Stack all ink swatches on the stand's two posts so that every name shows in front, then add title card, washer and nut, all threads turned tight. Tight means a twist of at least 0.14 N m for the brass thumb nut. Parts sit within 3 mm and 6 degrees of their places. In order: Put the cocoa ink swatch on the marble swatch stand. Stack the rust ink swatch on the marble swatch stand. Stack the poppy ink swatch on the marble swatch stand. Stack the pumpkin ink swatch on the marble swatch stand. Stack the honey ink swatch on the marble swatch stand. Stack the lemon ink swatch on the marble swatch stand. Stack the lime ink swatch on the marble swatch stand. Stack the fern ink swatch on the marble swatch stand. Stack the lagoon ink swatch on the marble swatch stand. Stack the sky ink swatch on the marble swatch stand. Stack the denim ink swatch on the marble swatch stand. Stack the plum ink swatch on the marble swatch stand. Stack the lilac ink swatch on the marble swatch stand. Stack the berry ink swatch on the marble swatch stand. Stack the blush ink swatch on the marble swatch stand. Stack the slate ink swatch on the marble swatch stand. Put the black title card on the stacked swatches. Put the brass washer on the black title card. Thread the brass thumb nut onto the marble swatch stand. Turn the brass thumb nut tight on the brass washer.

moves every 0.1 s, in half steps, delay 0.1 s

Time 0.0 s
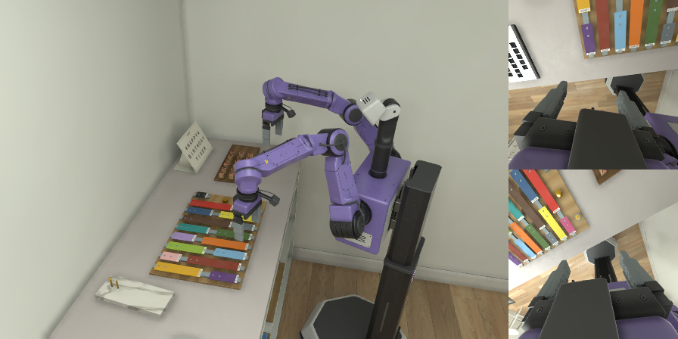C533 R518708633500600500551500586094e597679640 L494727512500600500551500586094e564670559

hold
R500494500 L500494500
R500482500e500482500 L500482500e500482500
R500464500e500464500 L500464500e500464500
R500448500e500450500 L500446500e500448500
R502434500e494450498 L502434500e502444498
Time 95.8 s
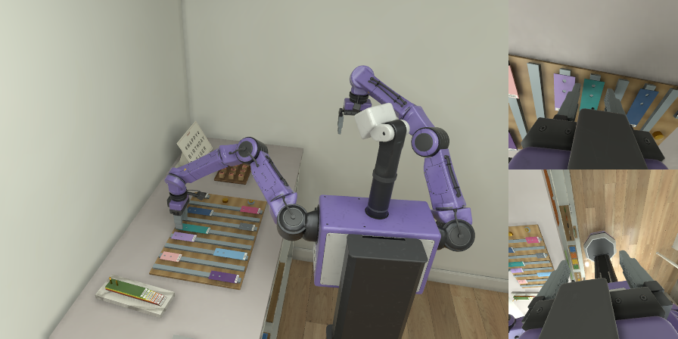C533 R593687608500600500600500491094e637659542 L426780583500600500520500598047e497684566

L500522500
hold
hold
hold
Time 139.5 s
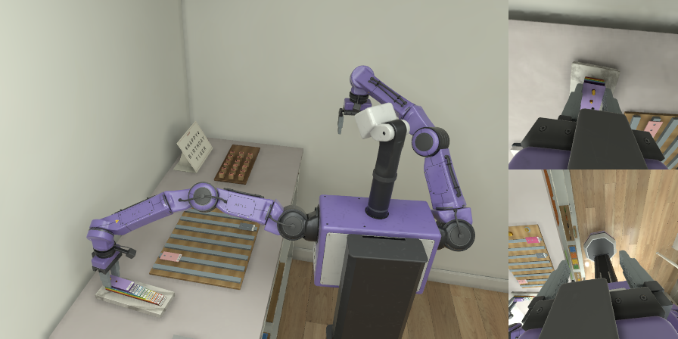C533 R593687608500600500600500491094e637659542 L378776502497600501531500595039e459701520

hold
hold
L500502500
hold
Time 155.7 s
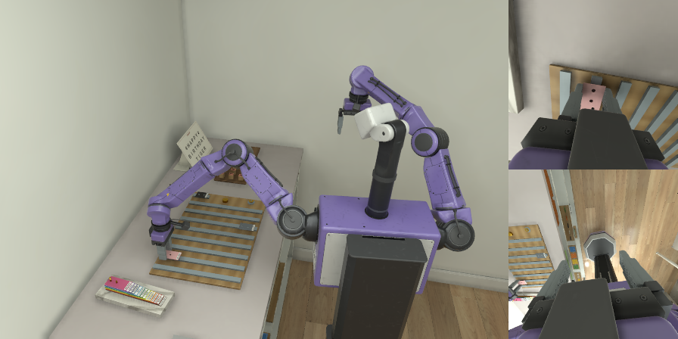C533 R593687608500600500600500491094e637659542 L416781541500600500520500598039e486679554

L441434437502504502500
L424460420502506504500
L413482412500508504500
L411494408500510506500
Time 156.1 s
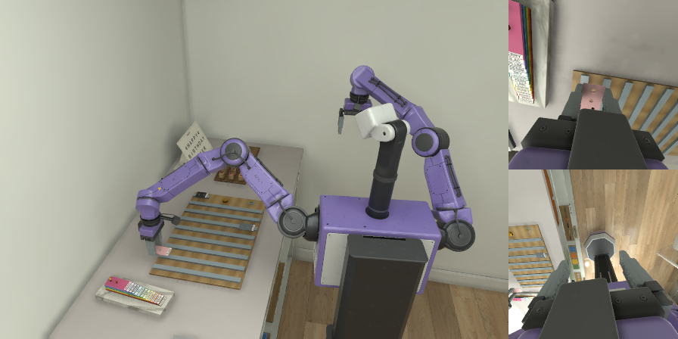C533 R593687608500600500600500491094e637659542 L408769532499600501522499597039e482677548

L411498408500510508500
L411500408502510508500
L411500408502508508500
L418504414502508506500
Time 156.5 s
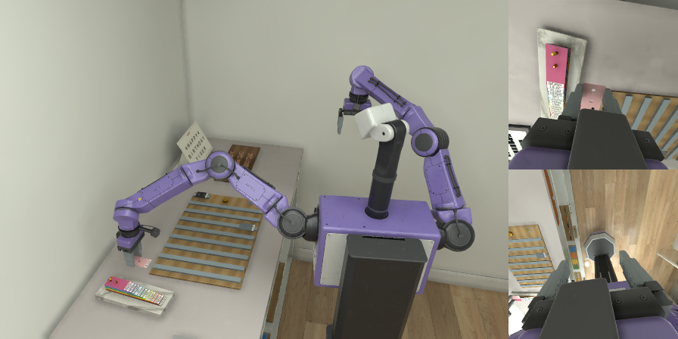C533 R593687608500600500600500491094e637659542 L395768518497600502527499596039e471683536

L430506425500506506500
L449512448
L473518473
L490518491
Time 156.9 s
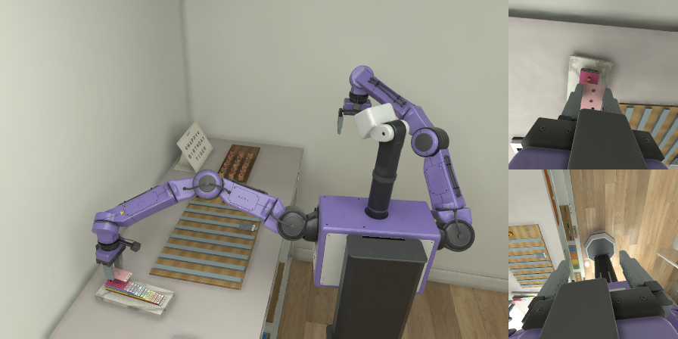C533 R593687607500600500600500491094e637659542 L381769503494600503531499595039e462692524

hold
hold
hold
hold
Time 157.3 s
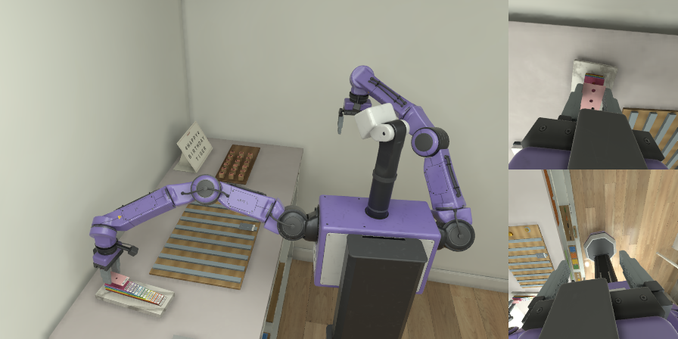C533 R593687608500600500600500491094e637659542 L379771502493600503532500595039e461695523

L500500500
L498504500
L496508502
L494510502
L496510502
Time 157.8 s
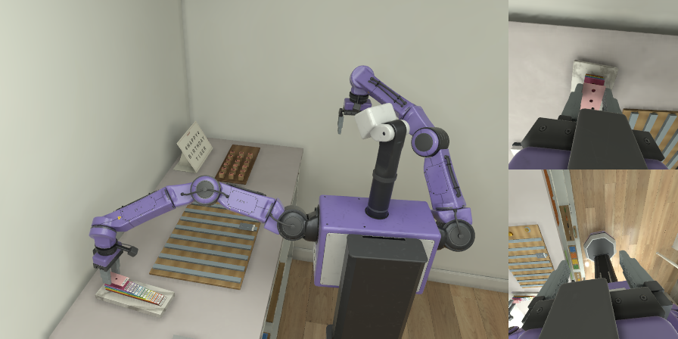C533 R593687608500600500600500491094e637659542 L379772502493600503531500595039e461695522

L500508500
L502510500
L502510500
L500508500
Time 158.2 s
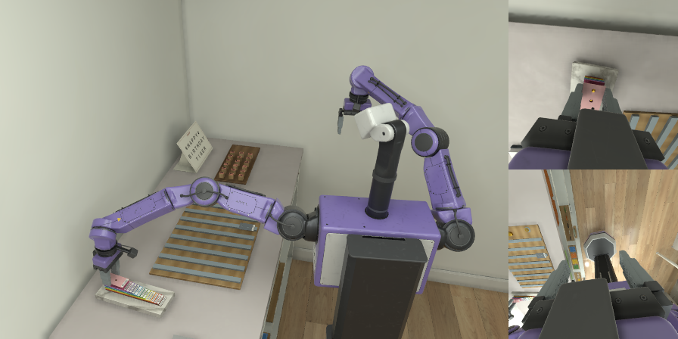C533 R593687608500600500600500491094e637659542 L379774502493600503531500595039e461696522

L496506500
hold
L496502500
L498502500500500498500
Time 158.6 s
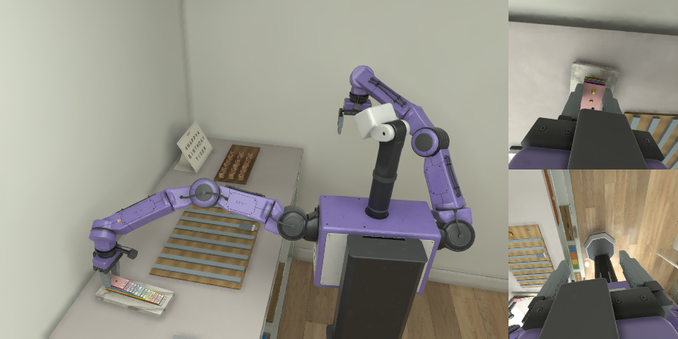C533 R593687608500600500600500491094e637659542 L378775502493600503531500595039e460697522

L500506500498500494500
L500508500496500490500
L500508500495500488500
L500506500
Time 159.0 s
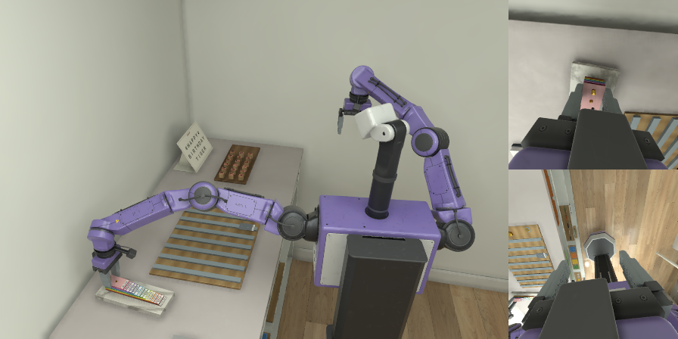C533 R593687608500600500600500491094e637659542 L378776502496600501531500595039e459700520

hold
hold
hold
L502498500500500500510
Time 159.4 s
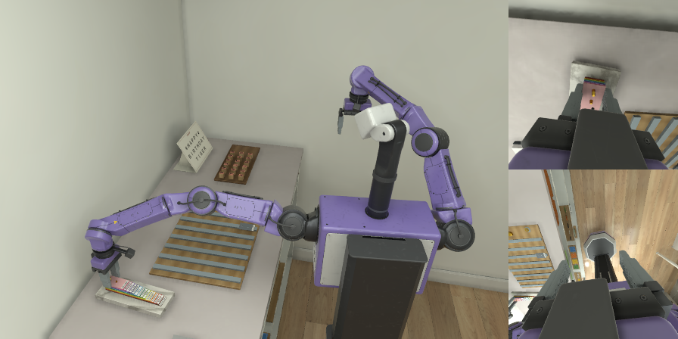C533 R593687607500600500600500491094e637659542 L378776502500600500531500595039e459703519

L502498500500500500508
hold
L502482500
L506464504
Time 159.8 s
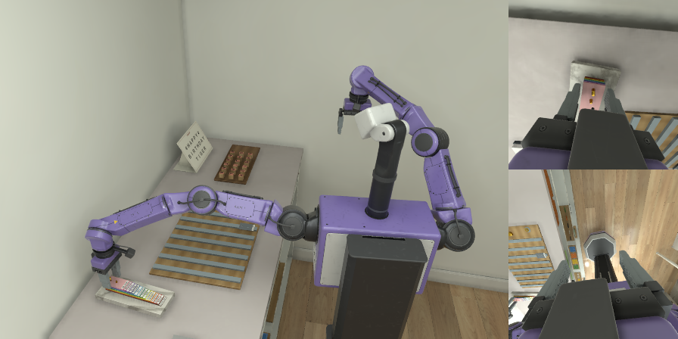C533 R593687608500600500600500491094e637659542 L379776502500600500531500595047e459702519

L529452523e520446543
L560458545
L590472568500498500500
L608486581
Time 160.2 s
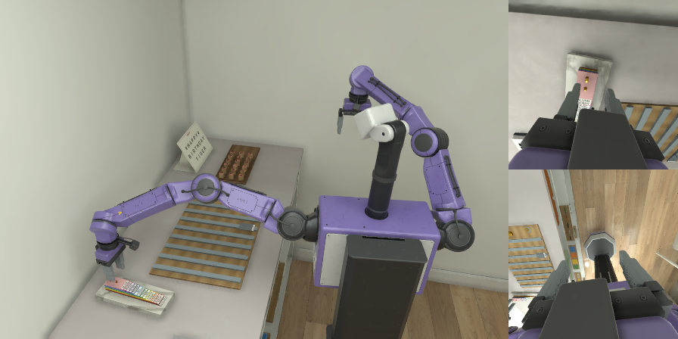C533 R593686607500600500600500491094e637659542 L384769506499600500531500595047e462695525

L618496586500496498500
L621500588
L621500588500496498500e590442582
L618500586e594452575
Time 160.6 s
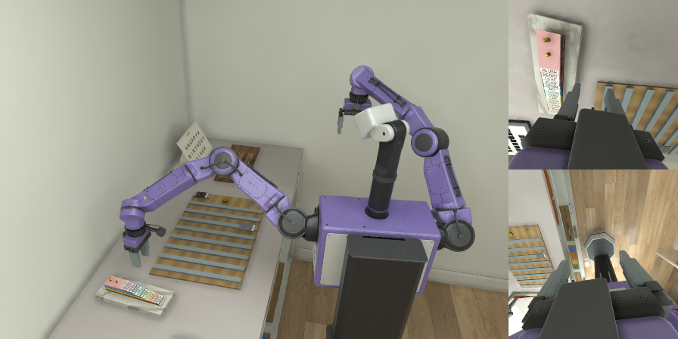C533 R593687608500600500600500491094e637659542 L401768519499600500530500596047e475680541

L618500586500496498500
L619500588500496498500
L619500588500496498500
L619500588500496498500
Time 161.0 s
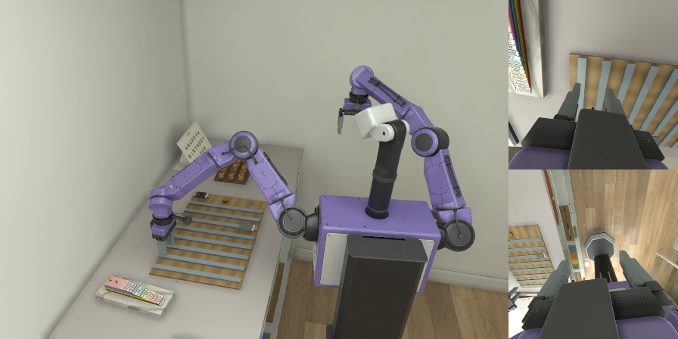C533 R593687608500600500600500491094e637659542 L423768536499600500527500596047e491672553

L618500586500496498500e608476537
L618498586502494498500e612482532
L618498586
L617498588502496498500
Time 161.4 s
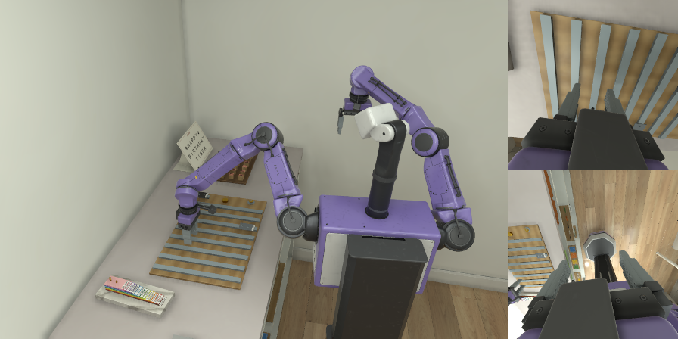C533 R593687608500600500600500491094e637659542 L443768550499600500525500597047e510667559

L617500588500496498500
L617500588e610496502
L617500588500496498500e610502498
L617502588502496498500e606506493
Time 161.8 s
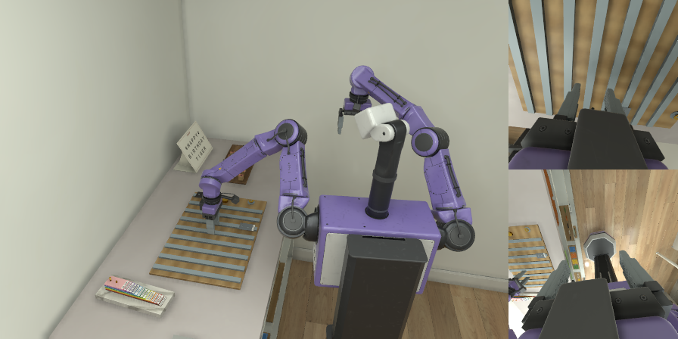C533 R593687607500600500600500491094e637659542 L463768565500600500523500597047e529665562

L617512588502496498500e587502484
L612524584e559490477
L592540569e519484481
L567552553502498500500e486486491
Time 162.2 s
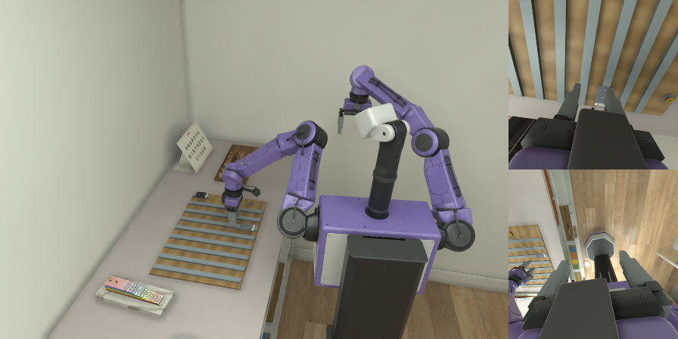C533 R593687608500600500600500491094e637659542 L482771579500600499521501598047e545666560

L538552532e472494503
L517540517
L506522508
L502510502
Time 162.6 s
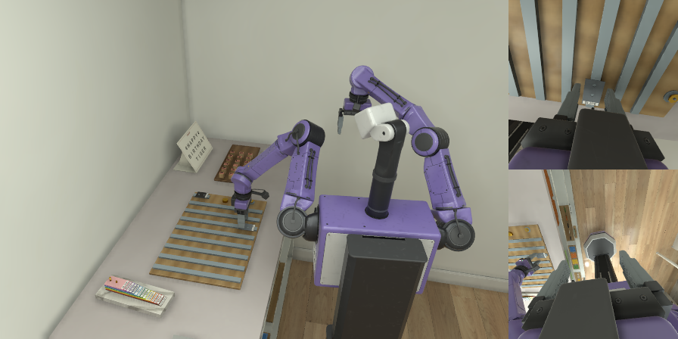C533 R593687608500600500600500491094e637659542 L488779584500600500520500598047e543665559

hold
hold
hold
L500508500
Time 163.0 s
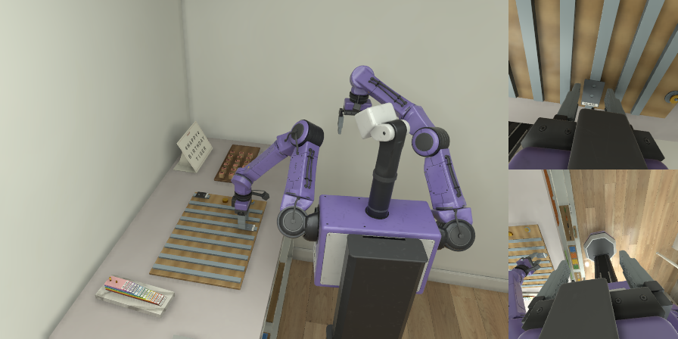C533 R593687607500600500600500491094e637659542 L489780585500600500520500598047e542665560

L502518500
L502524500
L500522500
L500514500
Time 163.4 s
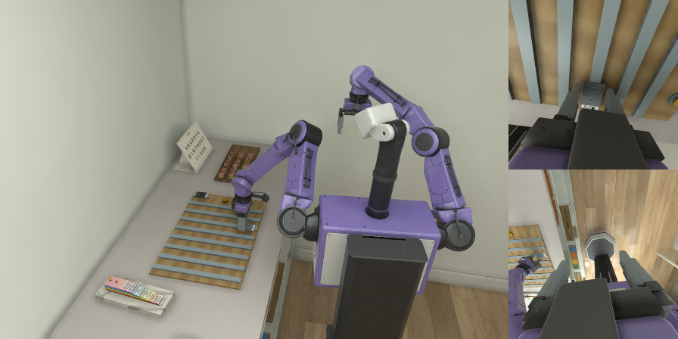C533 R593687608500600500600500491094e637659542 L489783585500600500520500598047e541666561

hold
hold
hold
L500500500500500500487
hold
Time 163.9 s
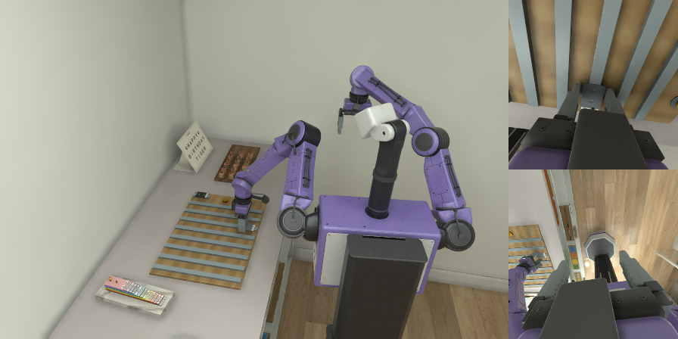C533 R593687608500600500600500491094e637659542 L489784585500600500520500598047e540667562

hold
hold
L500488500
L500466498500500500494
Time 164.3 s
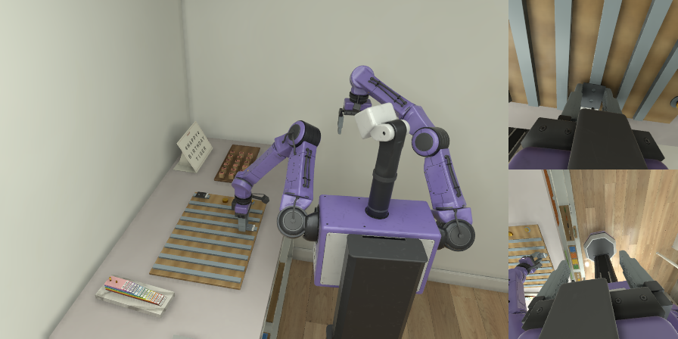C533 R593687608500600500600500491094e637659542 L489784585500600500520500598039e540667562

L488438491
L467416474e512466461
L438418453e490468466
L412440432500502500500
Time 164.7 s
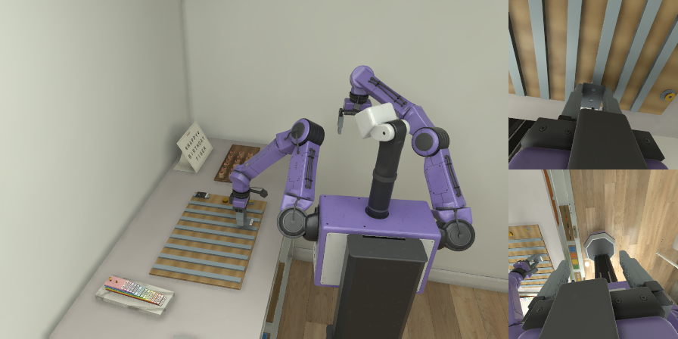C533 R593687608500600500600500491094e637659542 L486774582500600501520499598039e542663558

L396468421
L388490414498504502500
L384498414
L383500412500504504500e408502499
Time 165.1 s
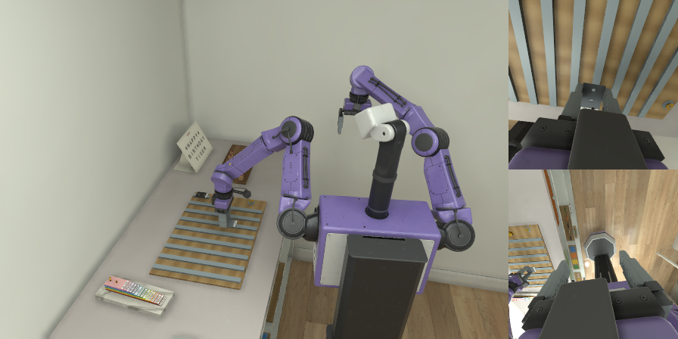C533 R593687608500600500600500491094e637659542 L468768569500600501522499598039e533658554

L385500412500504504500e406506493
L385500412500504506500e405508489
L383502412e403512481
L383502412500504504500e403516477
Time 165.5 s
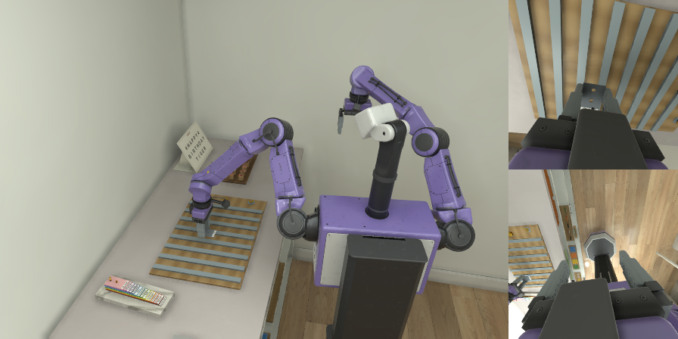C533 R593687608500600500600500491094e637659542 L449768555498600501524499597039e516659553

L383502412500504504500e402520471
L383500412500506504500
L383500412500504506500
L383500412500504506500
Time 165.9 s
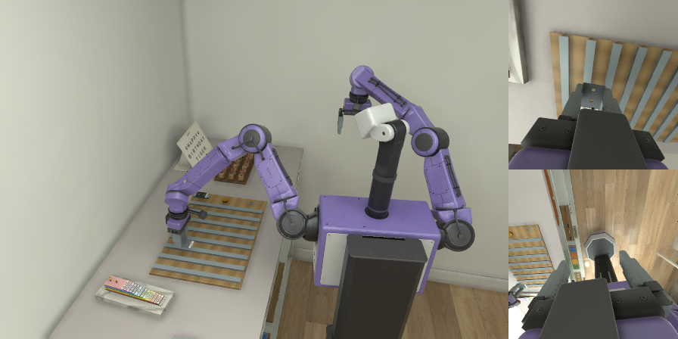C533 R593687608500600500600500491094e637659542 L430768540497600502527499596039e500661548

L383500412500504506500
L381500412
L381502412498504504500
L383502412498504504500e417562448
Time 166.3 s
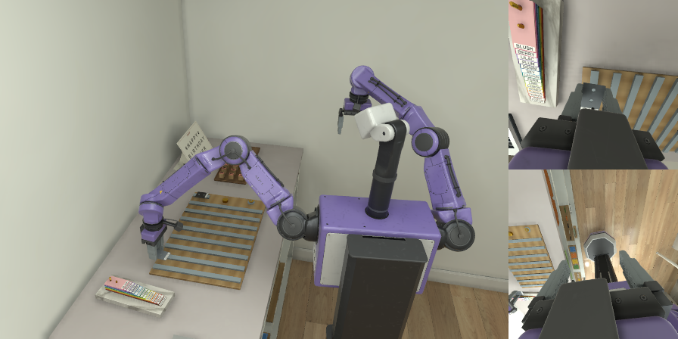C533 R593687608500600500600500491094e637659542 L413768527495600503528499596039e484667539

L383500412500504504500e422576454
L382500414e424592456
L390502419500502504500e428602456
L404506429500502504500e440600453
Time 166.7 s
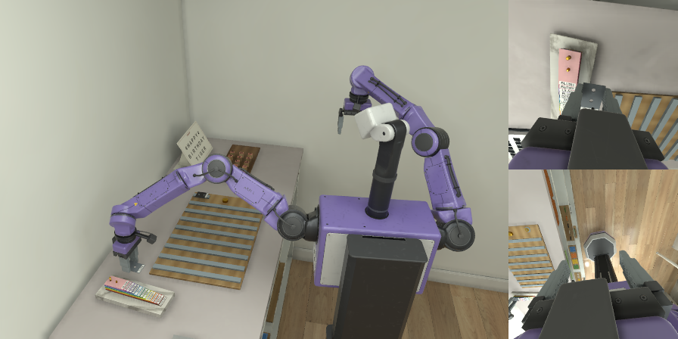C533 R593687608500600500600500491094e637659542 L390768510495600503530499595039e470679530

L431512449e458580460
L461518472500502504500
L484518491
hold
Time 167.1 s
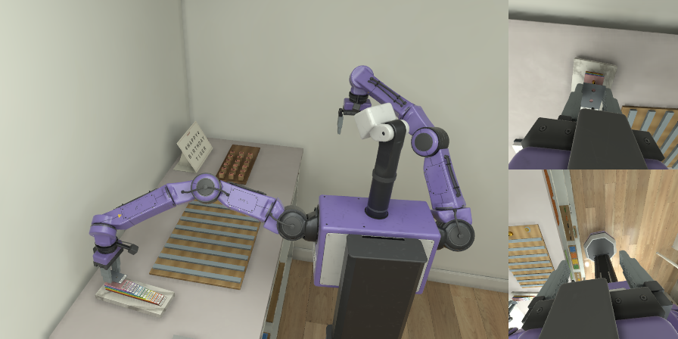C533 R593687607500600500600500491094e637659542 L379770501493600503531500595039e462693523

hold
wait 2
L500500500
L498504502
L496508502
